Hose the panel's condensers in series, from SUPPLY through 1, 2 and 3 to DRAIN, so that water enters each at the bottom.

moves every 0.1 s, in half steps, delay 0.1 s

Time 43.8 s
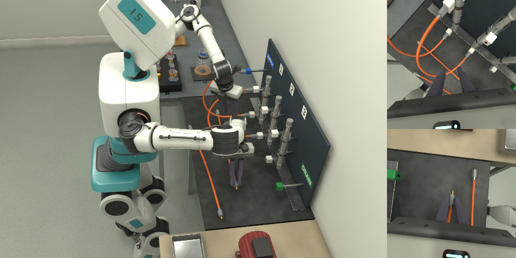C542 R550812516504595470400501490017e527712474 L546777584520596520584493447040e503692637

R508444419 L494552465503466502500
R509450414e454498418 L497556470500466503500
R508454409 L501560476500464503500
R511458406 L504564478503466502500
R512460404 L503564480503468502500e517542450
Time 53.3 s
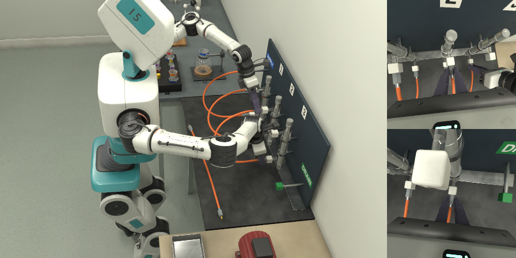C542 R580808546528594521514517402017e528720470 L574770583533593481513476404017e503706652

R501498498501500498500 L498500499
R496500499 L497500500
R496500499
hold
hold
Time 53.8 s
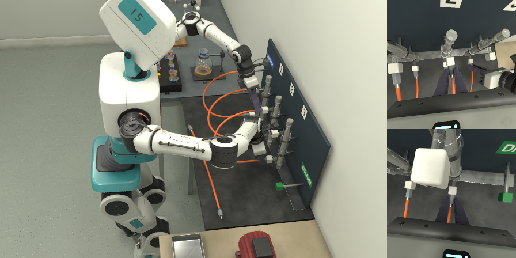C542 R580808546529593521514518403017e528719469 L574771583533592481513476404017e503706653

R496500499499500502523 L498500499500500500523
L500500500
R498500499
R500498500 L500498500
R497492498 L496490502
R491482496 L488478503500498500500
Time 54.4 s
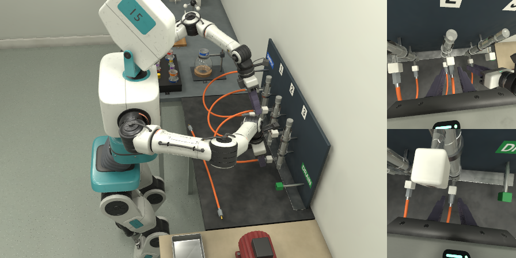C542 R579808546528594521514517402040e527719470 L574770583533592481513476404040e503706653

R481470488500506500500 L471462506500492500500
R473462482499514502500 L452452507502486501500
R462464474497522500500e484464481 L431458506502476504500
R450474467496530502500 L416470502504466505500
R445484464498532503500 L410480500504462505500e473452500
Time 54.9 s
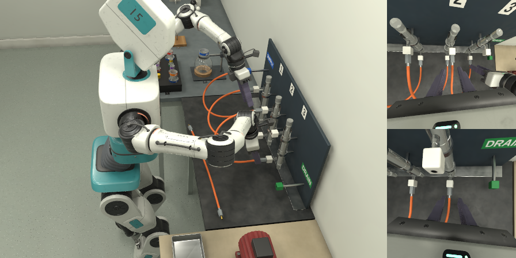C542 R572800542531594516501516401040e525714465 L562760585534593487527477407040e498699656

R446490465496532505500 L411486498502462507500e475454494
R448494466495534504500 L416494499502462507500e480460490
R448496469495534504500 L419502502502462507500e485468486
R451496468498532503500 L422510504502462507500e486472485
R452496467498532503500 L425516506502462507500e489474484
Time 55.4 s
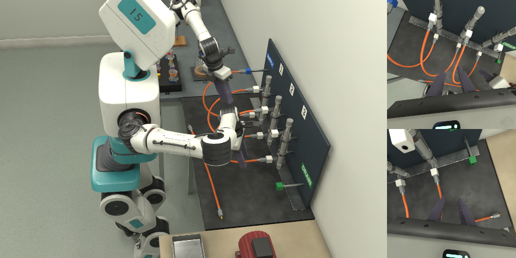C542 R557797533531595503470513405040e521708461 L538758585532595502559481422040e491687654

R454498468495534504500 L427522508502464507500
R454498471495534504500 L429528512504464508500
R453500470498532503500 L435536514504462508500
R455500466498532503500 L439540514504462505500
R458500463495534504500 L444546515504462505500
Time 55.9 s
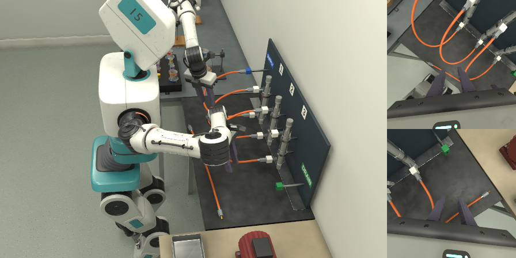C542 R546796525529596493445510417040e519706460 L521765588525596514582487444040e490682650

R459500464495534504500 L447550518502462507500e507496480
R462504461498532503500 L450554520502462507500
R462506457498532503500e490498487 L456558522502462504500
R468508453495534504500 L464564525502462504500
R477512450495534504500 L471568528502464507500
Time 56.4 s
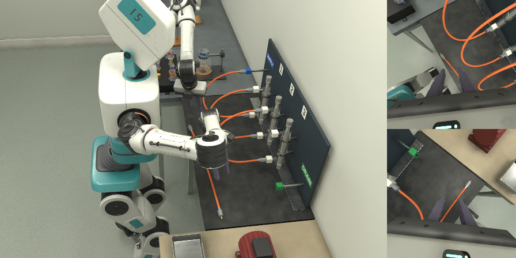C542 R534797513521596481420506440040e517706457 L506781594513596524598492479040e492682645

R489520444498532503500 L480572530502464507500
R499524444498532503500 L489574532504462505500
R506532445495534504500 L498578536504462505500
R508538449496532502500 L504582538502464504500e525544504
R506544459496528502500e496540479 L508578536502468504500
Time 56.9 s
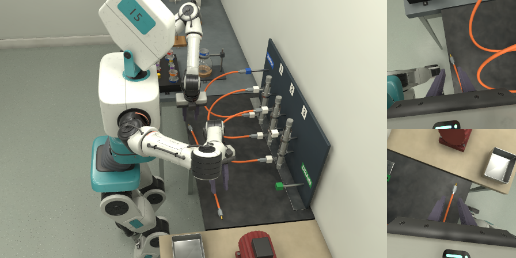C542 R532804499511596472405501468040e514710449 L502801603497596529599498515040e500692644

R504548471496524502500 L509568532502474504500e520556517
R504542481497514500500 L506554525502484501500e514560528
R503528490500506500500 L506540519e507554530
R501514496 L501520508500498500500
hold
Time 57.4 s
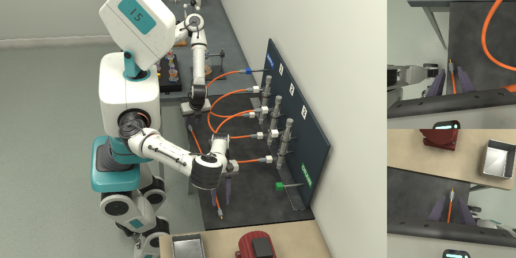C542 R533814493505595469402500483040e514718447 L504816610490595529595500531040e505706649

hold
hold
R501516496e500520497 L499512504
R502534491e497536490 L497524508e502528514
R502542487e499534492 L496530509e502542521
R501538488 L497528510e501536516
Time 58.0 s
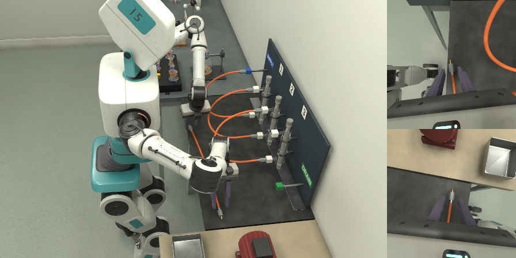C542 R533818491505595470402500483040e513722446 L504819611490595529595501531040e505710651

R500530490 L497524508e501526508
R500520493 L499516504e499522512
hold
R500502500
hold
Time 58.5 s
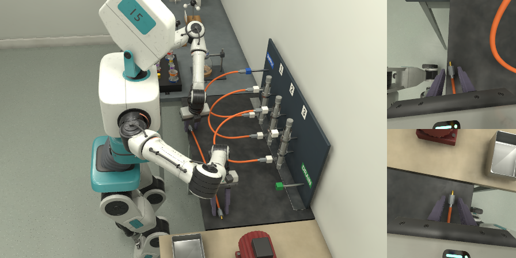C542 R533825489505595470402500483040e513726445 L503824612490595529595500532040e505717654

hold
R500502500500500500460 L500500500500500500460
hold
hold
hold
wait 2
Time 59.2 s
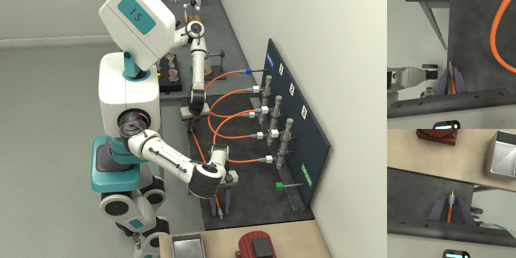C542 R533825489505595470402500483040e513726445 L503824612490595529595500531017e505717654

hold
hold
hold
hold
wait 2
R500480500 L500478500
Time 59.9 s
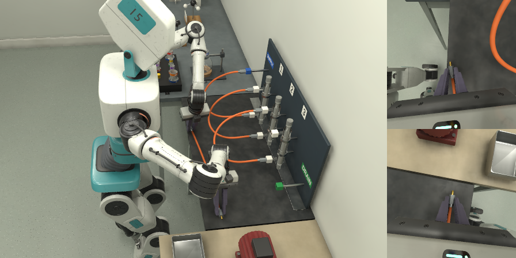C542 R534825489505595470402500483017e513726445 L503824612490595529595500532017e505717654

R501454498500496500500 L500454497498502499500
R502426491501488498500 L500428487498514496500
R502414481501478498500 L501414476498526493500
R502416474501472498500 L503414462496532492500
R501428468501470498500 L505422456496534492500
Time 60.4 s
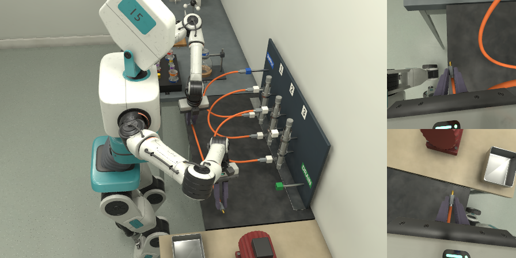C542 R534811487509595471404501474017e506720439 L503810609496596528598498522017e502708655

R504442468501470498500 L506428452496534492500e491450478
R504452468500470500500 L507430448495534494500e491452476
R504460471501468498500 L509434442493534492500
R503466472501468498500 L510440437494534491500
R503476472501470498500 L508448433496534492500
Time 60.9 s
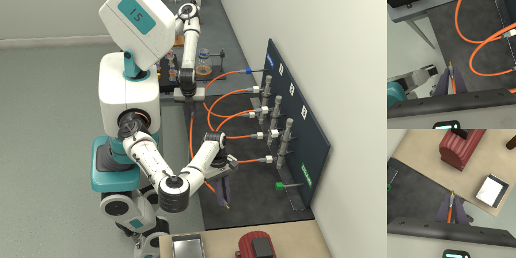C542 R535795479518596477415504447017e489721428 L505790596512597522599490490017e499695650

R503488472501470498500 L510454430494534491500
R504494478501470498500 L511462428493534492500
R506496485501470498500 L515464426493536492500
R515498494503468500500 L530468430494536491500e504488471
R524500501504468498500 L548472436494534491500e503494480
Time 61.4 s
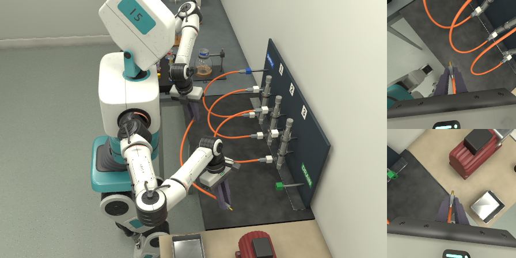C542 R536791473525596485434506425017e475728422 L508778577525596511589481459017e500689640

R539504512502470497500 L566476442493534492500
R550508517502470497500 L582480444493534492500
R556514522501470498500 L591486446494534491500
R556520525503470500500 L592490444494534488500
R552522531504470498500e538476516 L588492446493534490500
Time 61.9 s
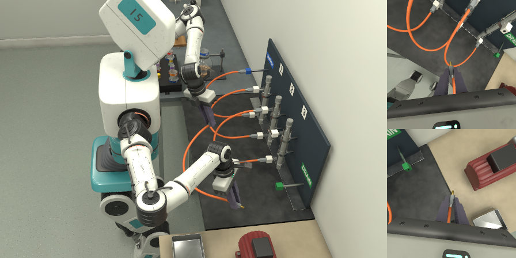C542 R546793476529596496458509409017e477727422 L526772560534594497570473434017e503692636

R548524539502470497500 L583494452494534491500
R548522549502470497500 L583496462494534491500
R547526560504470498500 L582498471493534490500
R548526566504470498500 L578500479493536490500
R545526566502468497500 L576500482493536490500
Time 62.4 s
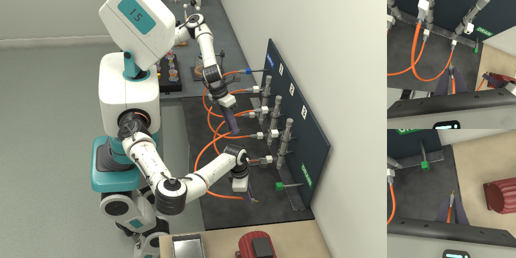C542 R560800487530595507486511402017e491721428 L549770548538590480543464417017e508700635

R545528566502468497500 L571500486494534491500
R544530565504472498500 L564500488494532491500
R544524558504480498500 L556498495496522492500e506518499
R541514546502490497500 L549498502498512496500e505512494
R534504528 L538498503
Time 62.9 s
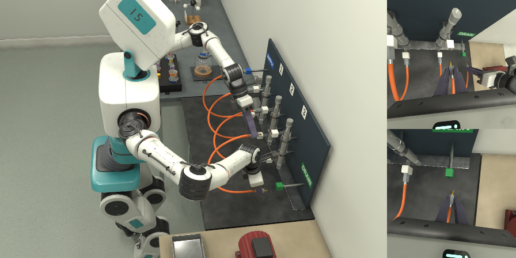C542 R573807505528595517512514402017e507720440 L568770545536586464515457411016e510709636

R526500512 L526500505
R514500501500500500500 L513500502
R504500498
hold
hold
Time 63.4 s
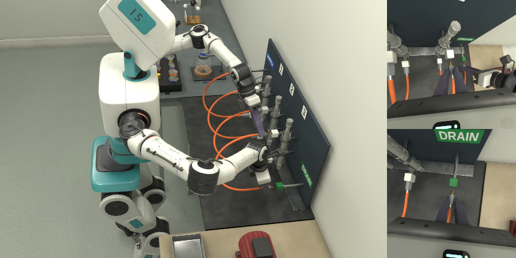C542 R579808508529594517514514402017e512720444 L574770545536586464513457411016e511711635

R504500501 L506500499
R510500503 L512502501
R510500503 L512502501
R510500503 L510500503
R510498503 L512500501
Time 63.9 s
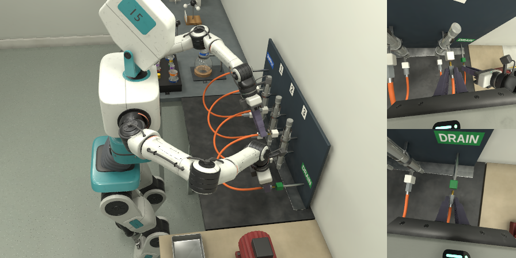C542 R580808509529594517513514402017e512720445 L576770545536586464513457411016e512712634

R512498501 L512500501
R507500500 L509500502
R504500501
hold
hold
R504500501 L516500505501498496500
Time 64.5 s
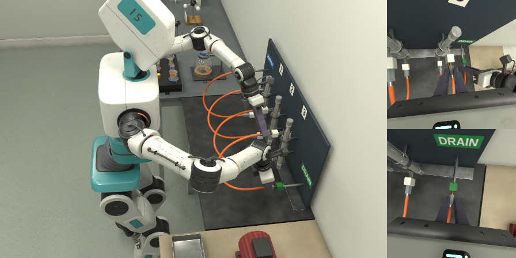C542 R582808509528594517513514402017e513720446 L577770545536586464513457411016e512712633

R507500500 L530498510
R509500502 L541498516500496493500
R512500501 L546496519500494490500
Re502492504 L547496520500492490500
R512500501 L544496521
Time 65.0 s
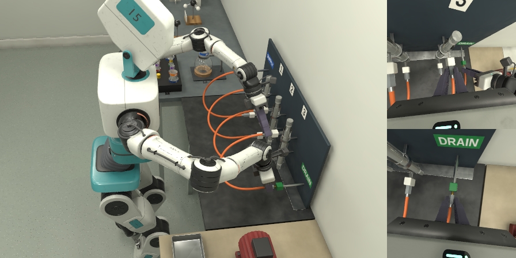C542 R582808509528594517514514402017e514720447 L580770546536586463512457411017e512713632

R518498503501500496500
R526494505502500494500 L543496520
R538492506502500491500 L526498512500494493500
R550488507502500487500 L512498504500498497500
R547486508 L507500500
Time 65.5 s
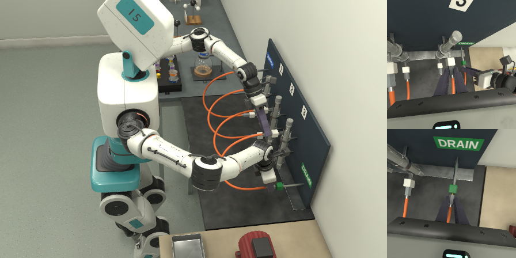C542 R584808509528594517514514402017e515720448 L580770546536586463512457411017e512714632

R550486507504502485500 L506500499500498500500
L507500500500500500500
R540486507 L507500500
R524490505503500492500 L504500501
R509496502502500497500 L500500500
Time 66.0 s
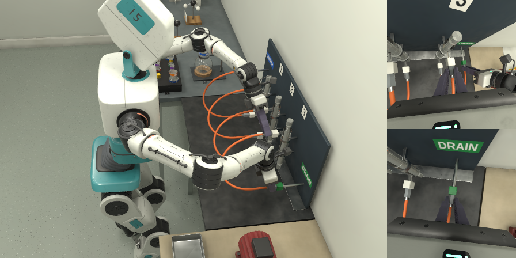C542 R585808509528594517514514402017e515720449 L580770546536586464513457411017e513714632

R500498500501500498500 L498500499
R494498501 L496500499
hold
R494498501500500500500
hold
hold
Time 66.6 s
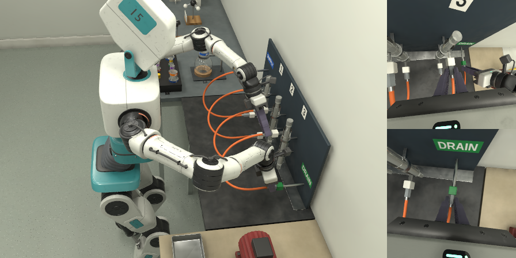C542 R585808509529594517514514402017e515720448 L580770546537586464512457411017e512713633

R494500501500500500527 L497500500500500500527
R497500500 L498500499
L500500500
R497498500 L502498501
R495490496 L496492505
R491482496 L488482506
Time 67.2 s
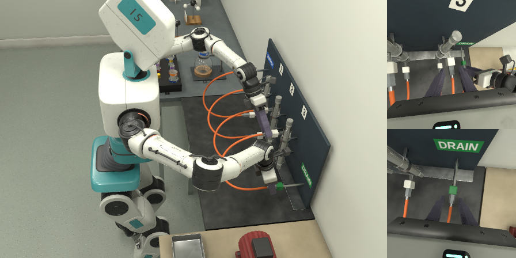C542 R584808509529594517514514402044e515720448 L580770546537586463512457411044e512713632

R483464492 L480466510
R477450490 L474454515
R466440489 L462442511
R453436490e464474471 L451436506
R446434489 L444434498
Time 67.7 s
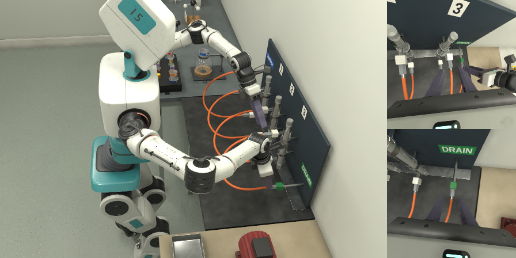C542 R578795507529594517514514402044e509716443 L572758549537585463512456411044e510708637

R443438490 L444438495
R447448490 L449448492
R456456495 L458456493
R468468496 L466468495
R480480497 L477480498
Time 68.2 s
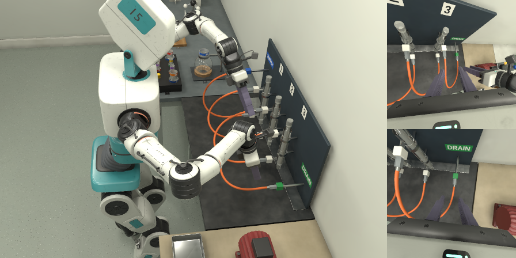C542 R564781505529594517514514402044e499713435 L559744548537585464512457411044e505698640

R488490499 L490490497
hold
hold
hold
hold
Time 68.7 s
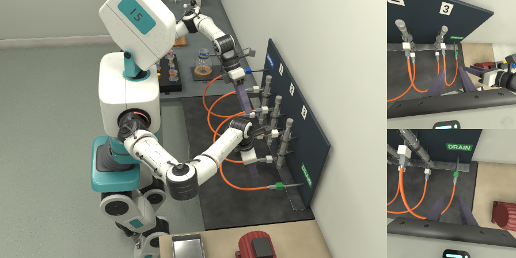C542 R562778505529594517514514402044e497713433 L556742547537586464512457411044e504696641

hold
hold
hold
hold
hold
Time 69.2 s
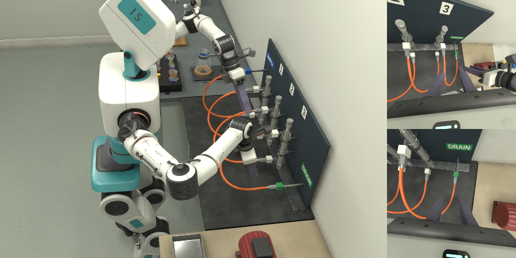C542 R562779505529594517514514402044e497713434 L556742547537586464512457411044e504696641

done
